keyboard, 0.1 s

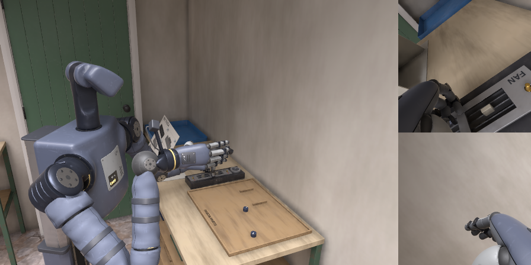R 29 362 875, 37 14 92, 93 -11 -36, 96, tips 15 -12 123, 21 106 124, 4 106 125, -13 107 122, -28 104 102. L 68 835 1552, 5 100 3, 38 1 -93, 16, tips 17 -25 105, 17 -69 107, 6 -43 74, -10 -40 66, -22 -40 60. Base. Camera 871, 0 35 94, 100 0 0

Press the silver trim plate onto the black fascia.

L> f3
